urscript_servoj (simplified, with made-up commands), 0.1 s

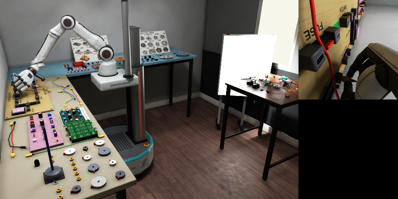R joints 16 41 103 -66 -64 -9, 768 -1 897, 83 7 -55, -5 100 5, 0, tips 23 51 154, 26 81 156, 9 64 89, -14 61 79, -31 59 72. Torso joints 529. Base. Camera 618 1889 1516, -41 -83 -39, -89 45 -2
servoj([0.2875, 0.7079, 1.8004, -1.1475, -1.1108, -0.1540])
rq_move(255)
set_thumb([0.023, 0.051, 0.154])
set_index([0.026, 0.081, 0.156])
set_middle([0.009, 0.064, 0.089])
set_ring([-0.014, 0.061, 0.079])
set_little([-0.031, 0.059, 0.072])
set_torso([0.529])
set_base([0.000, 0.000, 0.0000])

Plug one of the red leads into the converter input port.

servoj([0.2880, 0.7148, 1.7984, -1.1468, -1.1111, -0.1578])
set_thumb([0.026, 0.068, 0.146])
set_index([0.029, 0.064, 0.147])
set_middle([0.009, 0.064, 0.088])
set_ring([-0.015, 0.061, 0.079])
set_little([-0.032, 0.060, 0.071])
set_base([0.000, 0.000, -0.0001])
